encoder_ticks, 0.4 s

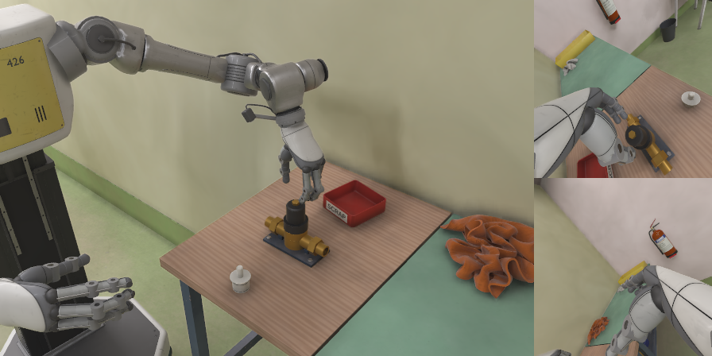R joints 32 35 -15 90 -83 40 -151, 677 -85 1130, -2 98 -18, 99 4 11, 104, tips 9 -10 133, 25 112 135, 7 113 135, -11 113 131. L joints 22 62 -3 100 -119 87 -166, 563 421 974, -21 1 -98, -98 5 21, 53, tips 13 -16 134, 25 -85 135, 7 -86 135, -11 -43 72. Torso joints 754. Base. Camera 1276 -285 1665, -63 55 -55, 67 74 -3
2416,2441,1878,3071,1099,2498,335,104,9,-10,133,25,112,135,7,113,135,-11,113,131,2295,2758,2012,3182,695,3042,156,53,13,-16,134,25,-85,135,7,-86,135,-11,-43,72,754,0,0,2048

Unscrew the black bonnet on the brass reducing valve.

2416,2441,1878,3071,1099,2498,335,104,9,-10,133,25,112,135,7,113,135,-11,113,131,2271,2745,1997,3171,678,3003,147,53,13,-16,134,26,-86,135,7,-86,135,-11,-43,72,754,0,0,2048
